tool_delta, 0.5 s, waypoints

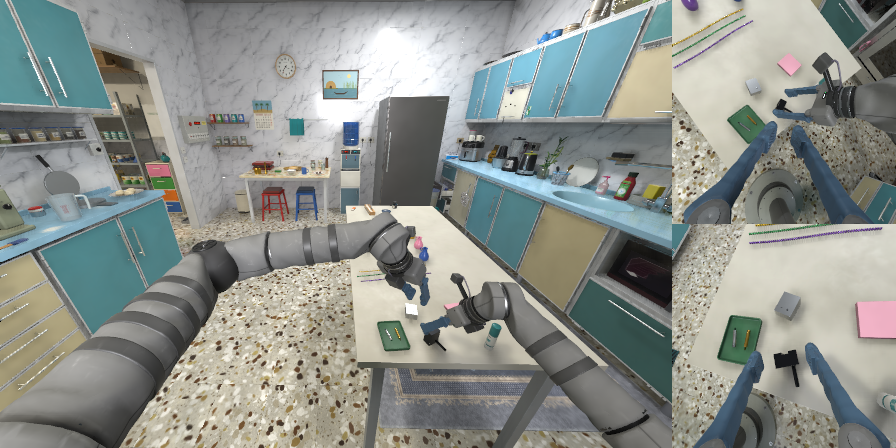R 316 583 514, -27 84 47, 92 7 39, 66. L 216 418 462, 48 84 25, 67 -17 -72, 23. Camera 1461, 0 41 91, 100 0 0

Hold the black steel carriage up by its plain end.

R476503537497506490492 L500500500
